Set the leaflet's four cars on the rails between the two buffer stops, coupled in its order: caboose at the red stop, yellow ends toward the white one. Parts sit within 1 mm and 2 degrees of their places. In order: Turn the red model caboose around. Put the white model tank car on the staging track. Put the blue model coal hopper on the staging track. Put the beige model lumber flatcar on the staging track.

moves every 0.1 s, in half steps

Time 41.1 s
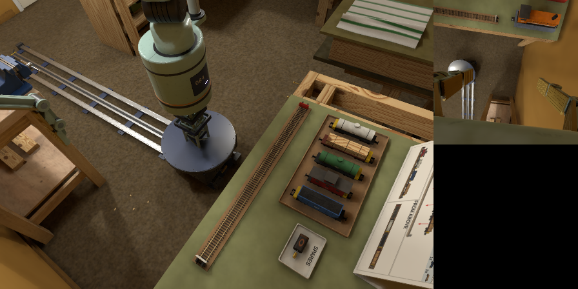C555 R401605310500600500443500418176e418512426

R500500500500500500460
R503500501500500500460
R504500501500500500460
R509500501500500500460
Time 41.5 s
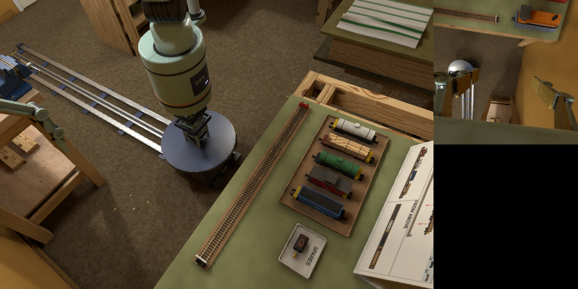C555 R401605310500600500443500418143e418512426

R514500503500500500460
R523498505500500500460
R530498506500500500460
R536500506500500500460
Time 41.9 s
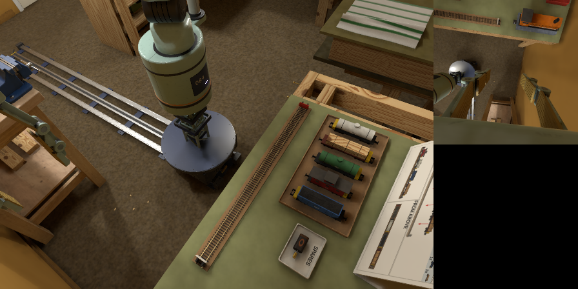C555 R407605311500600500443500418085e421511427

R541502508500500500460
R546500509500500500472
R552500509
R557498511
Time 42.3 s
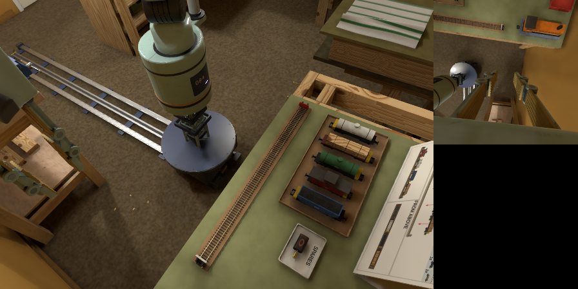C555 R417605313499600500443499418050e425509430

R562500514
R567500514
R571500513
R576500515
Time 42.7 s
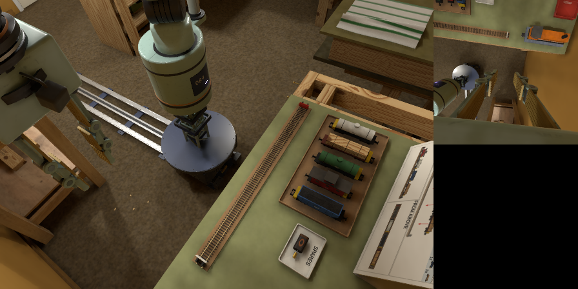C555 R432605316499600500443499418050e432507433

R580498516
R583500517
R585506516501498497500
R590512519
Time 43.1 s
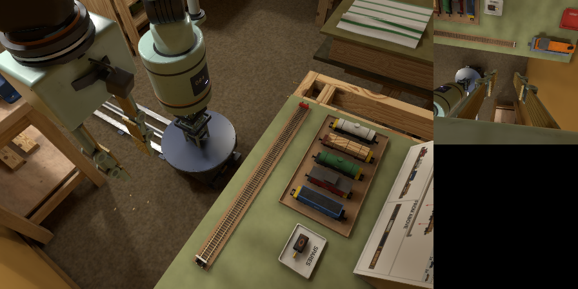C555 R450606319499600500444499417050e439505436

R592516518
R593522517
R593528517
R594534519
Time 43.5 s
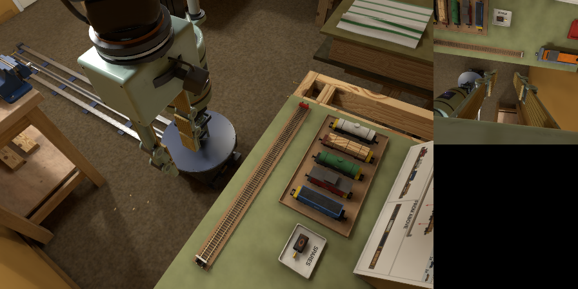C555 R468610323499600500444499417050e448505437

R594536519
R596542519
R596546519
R593548517
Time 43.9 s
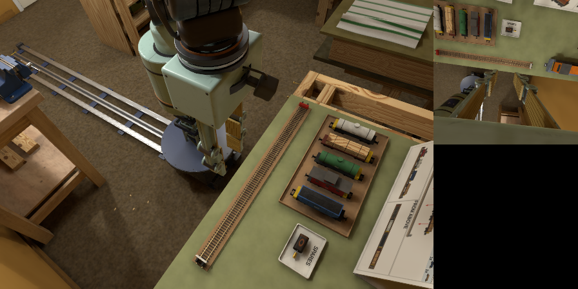C555 R492620327498600500444499417050e457507436

R592552518
R592556518
R589558517
R585556516499498496500
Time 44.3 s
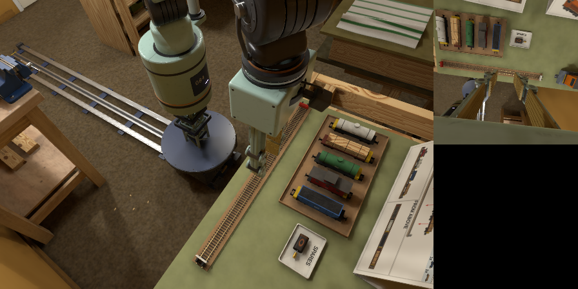C555 R512633331498600500444499417050e467511434

R583558517
R580558516
R578558515
R573558514
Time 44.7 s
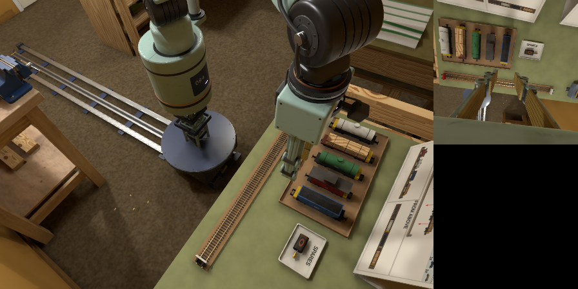C555 R529645334499600500444499417050e477515431

R566554512
R562552512
R557550511
R553546511
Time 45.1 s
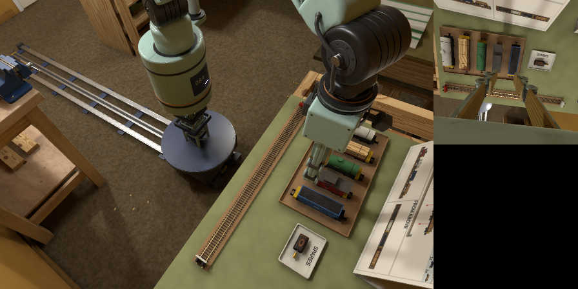C555 R542657337499600500444499417050e486521428

R548542508
R541536507
R534532507
R529526504
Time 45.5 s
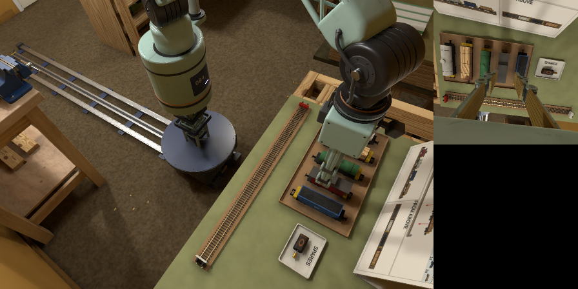C555 R551664339499600500444499417050e493526426

R524520506
R517516505
R510510503
R506504500
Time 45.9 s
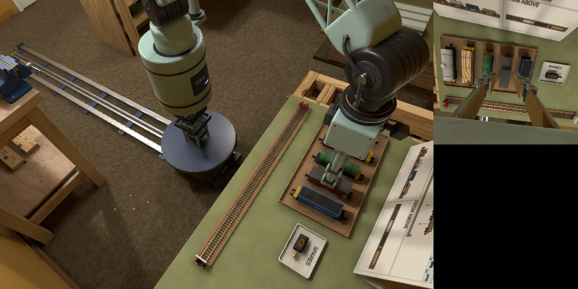C555 R554668339500600500444500417050e495527426

R502500499
hold
hold
R500516500
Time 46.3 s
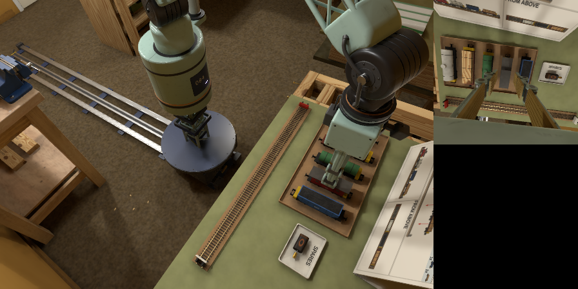C555 R554668339500600500445500417050e495527425

R500534500
R500548500
R498550501
R500544500
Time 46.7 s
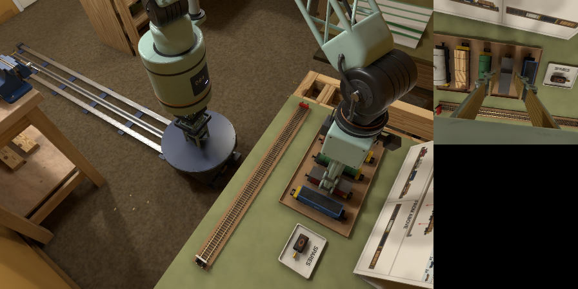C555 R554678339500600500444500417050e497531423

R500534500
R500516500
R500506500
hold
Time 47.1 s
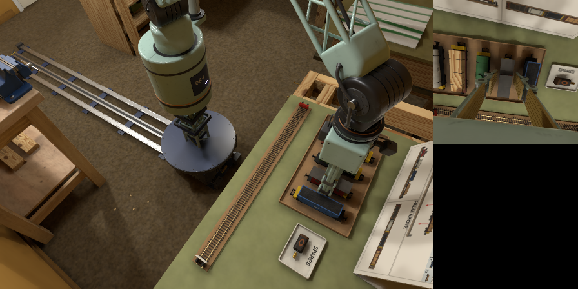C555 R554681339500600500444500417050e498533421

R501502502500500500480
hold
hold
hold
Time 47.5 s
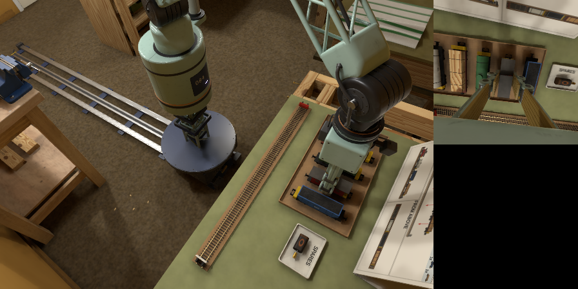C555 R555681339500600500444500417034e498533421

hold
hold
hold
R500500500500500500495
hold
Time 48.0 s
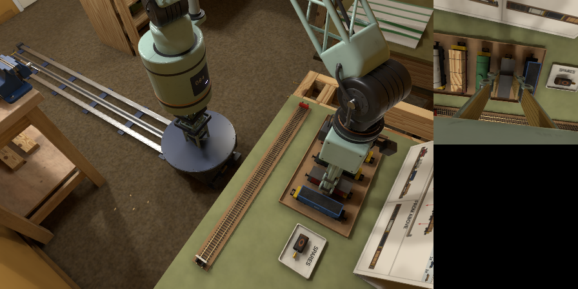C555 R555681339500600500444500417034e498533421

hold
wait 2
R499484503500502500500
R498464507500506500500
R495442515500514500500
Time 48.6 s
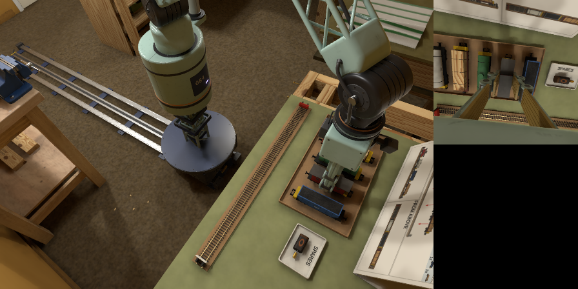C555 R554678340500600500443500418034e497531423

R495432521501524502500
R493440528501532502500
R491456535503536501500
R491478539503538501500
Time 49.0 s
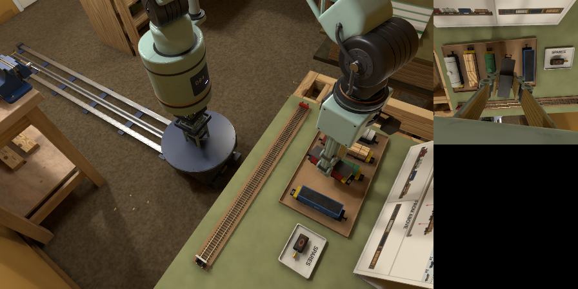C555 R553666346500600499426499433034e493523431

R489492546503538501500
R489500551503538501500
R485500554503538501500
R484498557502538499500
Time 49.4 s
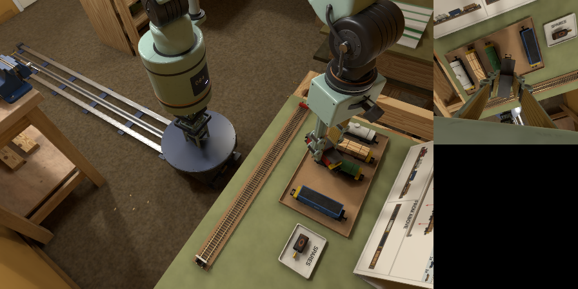C555 R550665357500600499409499458034e491517438

R484498561503538501500
R484498563503538501500
R486500562503538501500
R486498560503538501500
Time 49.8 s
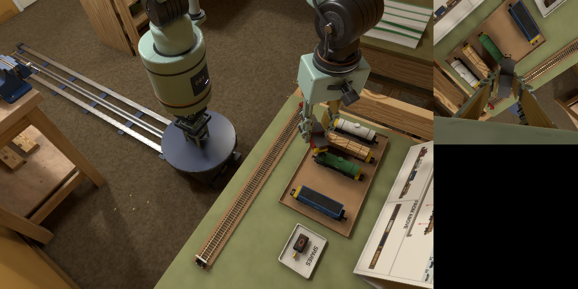C555 R547665370500600499401500486034e488511446

R484498561503538501500
R485500559503538501500
R486500556503538501500
R487498552503538501500
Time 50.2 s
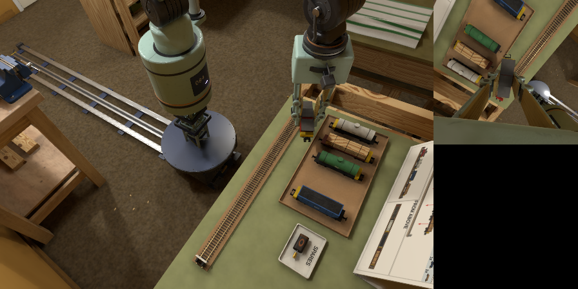C555 R544665383500600499401500516034e485506454

R488500549504538501500
R490510542504538499500
R492524537502536499500
R492538531502532499500
